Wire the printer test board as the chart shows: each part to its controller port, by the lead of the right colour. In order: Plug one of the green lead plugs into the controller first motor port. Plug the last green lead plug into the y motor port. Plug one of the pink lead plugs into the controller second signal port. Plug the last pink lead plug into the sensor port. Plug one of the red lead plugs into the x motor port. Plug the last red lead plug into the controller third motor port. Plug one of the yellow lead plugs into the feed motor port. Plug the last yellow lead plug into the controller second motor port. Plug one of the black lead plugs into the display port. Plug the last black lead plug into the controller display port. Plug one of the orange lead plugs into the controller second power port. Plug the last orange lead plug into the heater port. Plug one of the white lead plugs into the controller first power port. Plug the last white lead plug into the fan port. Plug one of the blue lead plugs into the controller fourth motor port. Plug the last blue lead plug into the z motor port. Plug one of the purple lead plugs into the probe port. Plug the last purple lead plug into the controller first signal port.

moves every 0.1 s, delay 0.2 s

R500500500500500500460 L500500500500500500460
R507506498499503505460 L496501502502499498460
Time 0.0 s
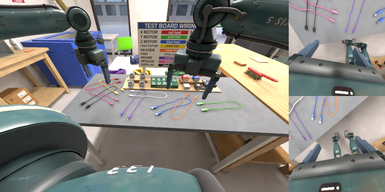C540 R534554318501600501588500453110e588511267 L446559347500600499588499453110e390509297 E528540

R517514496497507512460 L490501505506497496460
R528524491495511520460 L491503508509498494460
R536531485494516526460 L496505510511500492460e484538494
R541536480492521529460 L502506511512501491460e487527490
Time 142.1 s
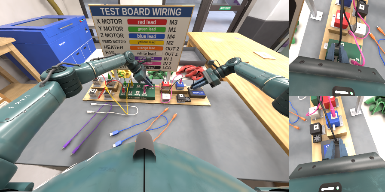C547 R575604369430571505506498600015e606553293 L509603372561579498495501400015e435551312 E500547

hold
R501514500 L500515501
R501510500498500496513 L499511501499501503513
R501509500 L499510501
hold
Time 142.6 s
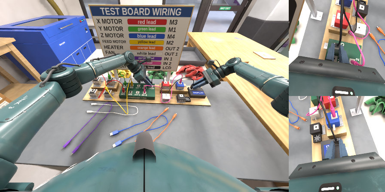C547 R575605368431572504506499600019e606553292 L508603371560580497494500400017e434550311 E500547

hold
R500499501 L501502498
R504491500499500500500 L497493499
R510480500 L492482499499500501500
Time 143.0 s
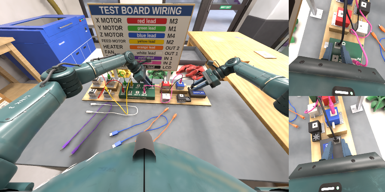C547 R575606367432573504506500600028e606552291 L508604371559580497495500400028e434550311 E500547

R514468499499500500500 L488466501
R514460499499499499500 L488458500500501501500e488474501
R512459494499496495500e505476498 L489457495500507505500
R508463487499493491500e508474495 L491462487501515510500
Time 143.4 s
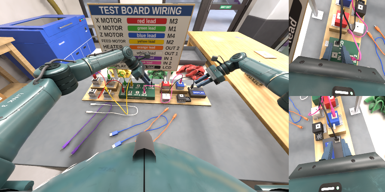C547 R579595367432573503506501600028e608547291 L504594371558581496494499400028e430543311 E500547

R503475474500490487500e518478484 L492474472503523515500
R501490461500487484500 L492489459505529519500
R500497454501486482500 L492495452507531520500
R500499452502485481500 L492498450509532519500
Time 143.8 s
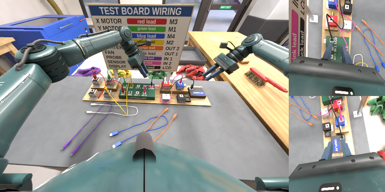C547 R582582358445583495494502600028e615538284 L500580362541590486468500405028e431531311 E500547

R499499451503485482500 L492501451512532517500
R498500452504485483500 L493505454514532515500
R495504455505486483500e513495475 L496514459515532513500e497486497
R492508459506486483500e510496480 L498523466516531511500e501489498
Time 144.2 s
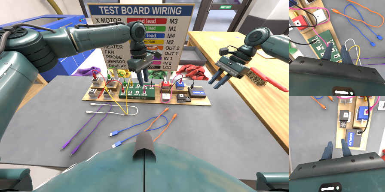C547 R582581338472595490473502596028e624535270 L497579340507599490428499430028e427523309 E500547

R490509469505488486500e505499489 L500524475513525508500
R491509479503492491500e502500495 L501521484510518505500
R494506490502496496500 L501512492505509502500
R498502497500498499500
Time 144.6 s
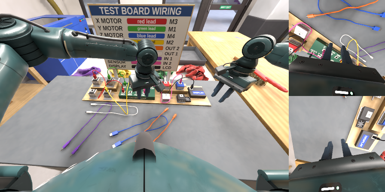C547 R579584322496600495456503590028e627534264 L496589327492599513406497465028e428521309 E500547

L500500500500500500500
hold
B499500500
B492496498
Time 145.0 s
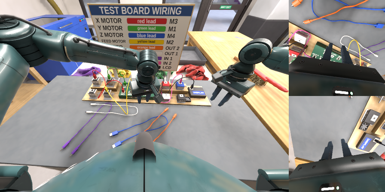C547 R578585320499600496454503589028e627534264 L496591326492598516405497470028e428521309 E500547

B479489494
B466481491
B457477489
L501500499 B454475488
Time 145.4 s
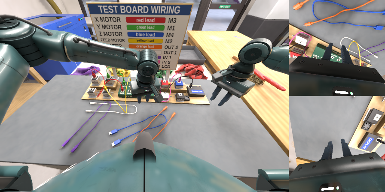C547 R578585320499600495454504589028e629534261 L496591326492598516405497470028e430521306 E500547

B458478489
B468483492
B482490495
hold
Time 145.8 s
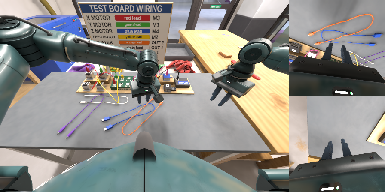C547 R578585320498600496454503589028e627534263 L496591326492598516405497469028e429521308 E500547

hold
hold
hold
hold
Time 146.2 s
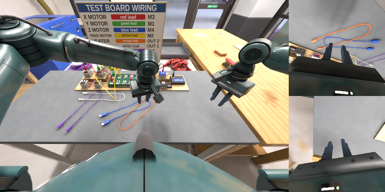C547 R578585320499600496454503589028e627534264 L496591326492598516405497469028e428521308 E500547

hold
hold
R499500501502498498500 L501501505503504500500
R499501503505496496500 L503503511507510499528
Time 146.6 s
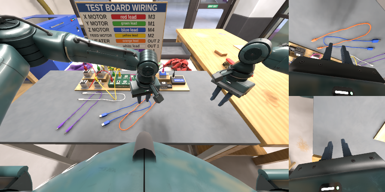C547 R578585320499600496454503589028e627534264 L496591326492598517405497470028e428521309 E500547

R498503506507492493500 L504505519513518500500
R497503508509489489500 L506506526518525501500
R497503509510488487500 L508507530520529500500
R497503509511488486500 L509507531521531498500
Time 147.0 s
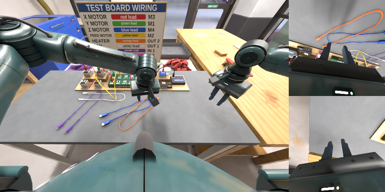C547 R577586323509599506444500583028e626534266 L498593334498594535400500494047e427521309 E500547

R496503510511487486500 L510507530521531495500
R495502510512487487500 L511507529520531493500
R495502510513487488500 L511508527519530490500
R495502510513488489500 L510510522517528489500
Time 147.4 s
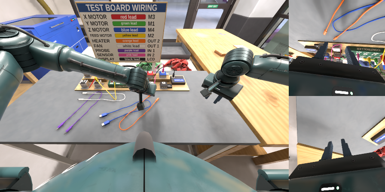C547 R575587327527593526429500571028e624534271 L502596348525578557408500540056e419526308 E500547

R495502508510490491500 L507511514512522491500
R497501506508493494500 L504511507508515494500
R499500503504496497500 L502507503504507496500
R500500500501499499500
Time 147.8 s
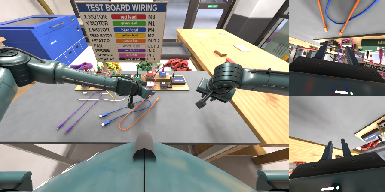C547 R573588330533582546419500559028e623535273 L505601355554561557428500569056e410536305 E500547

R500500500
hold
L500501501500500500472
L502507503
L503515506
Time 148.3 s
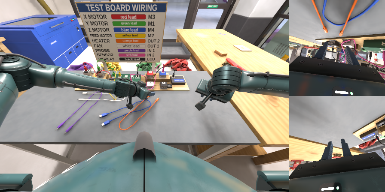C547 R573588331534582546419500559028e622535273 L505601355555560557428500569056e409538305 E500547

L504523509
L504529511500499500500
L502524507
L501514502500500500472
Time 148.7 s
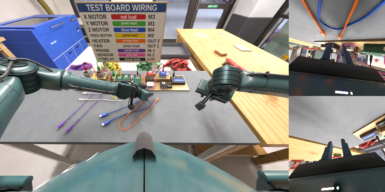C547 R573588331534582546419500559028e622535273 L506609359555560558428500569028e413545306 E500547

L500506500
L500503500
hold
hold
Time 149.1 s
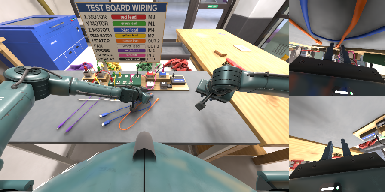C547 R573588331534582546419500559028e622535273 L507614360555560558428500569013e414548306 E500547

hold
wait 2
L498496502499499501500
R499501501 L496487502499498501500
R491502503 L490474504
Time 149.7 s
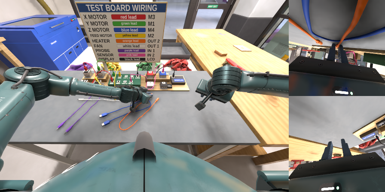C547 R573588331534582546419500559028e622535273 L507614360555560558428500569011e414547306 E500547

R479504505501500500528e484497523 L481467506
R462506510 L471469505
R450508513 L465475500
R443510514 L464480488
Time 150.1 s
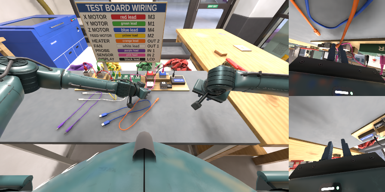C547 R564590333534582547419499559040e616535283 L499602362554561558427500568011e407536304 E500547

R441510515 L465483476
R441511515 L466485468
R442511515e444506531 L466486466
R445512514500499500500e446505524 L466486466
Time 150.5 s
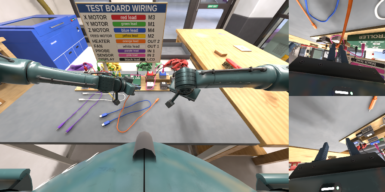C547 R542594339534582547419500559056e593538302 L485595354554561558427500568011e392528294 E500547

R450513512 L468486467e466495460
R466514508 L474489472e472501464
R482513505 L481493480500500501500e480505472
R493508502 L490496490
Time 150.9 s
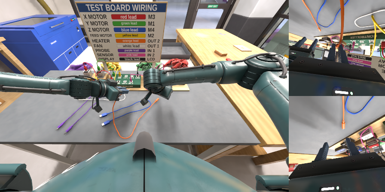C547 R518600345534582546419500559056e573541310 L470587338554560558427501568011e378526277 E500547

hold
hold
hold
hold
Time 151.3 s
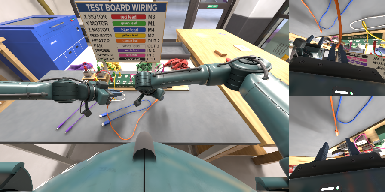C547 R516602345534582547419500558056e571542310 L467586336554561558427500568011e375526273 E500547

hold
R501506503500501500472
R502514506500503500500
R503522508500505500500
R503527508500506500500
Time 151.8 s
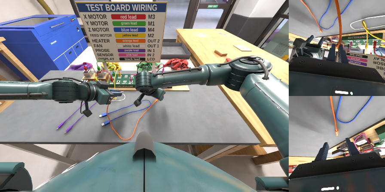C547 R516604346535582546420500560042e570544310 L467586336554561558427500568011e375526273 E500547

R502522505500504500500
R501514502500502500472
R500507500500501500500
hold
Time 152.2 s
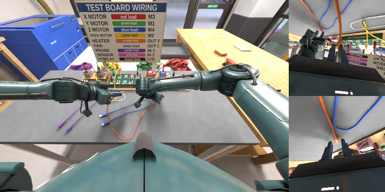C547 R517613349537582544424500565024e568549310 L467586336554561558427500568011e375526273 E500547

hold
hold
hold
R499494500499501501500 L499499503498495501500
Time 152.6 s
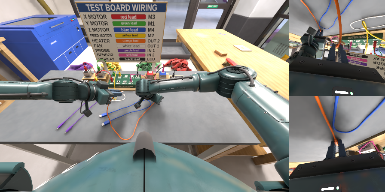C547 R517614349538582544424500565010e568549310 L467586336554561558427500568011e375526273 E500547

R499486501498502502500 L497496507495489503500
R499474504496506504500 L495493513491482506500
R499466507493511507500 L493492518487474509500
R499463511490516511500 L492491520484470509500
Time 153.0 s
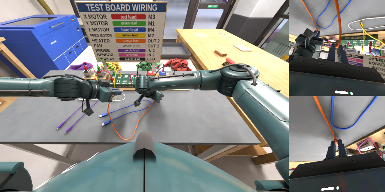C547 R517606350536585537429500570010e569547310 L466584340537570561414501551011e379523278 E500547

R498466514488520514500 L491490519483468507500
R496467516489521516500 L491489518482467504500
R495466515490520517500 L493488517482468502500
R495465513492520518500 L494488516481468500500
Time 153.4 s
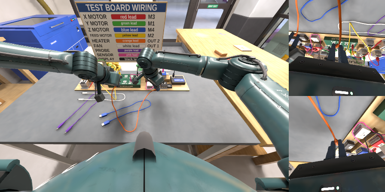C547 R516592355526595515449500586010e568542311 L462580347507585552401501511011e394511290 E500547

R495465510493521518500e503488500 L495489515481468498500
R494468504495520518500 L496490515482468495500
R493474499496520519500 L497491515483468493500
R493485503497521519500 L499497516484468491500e520508513
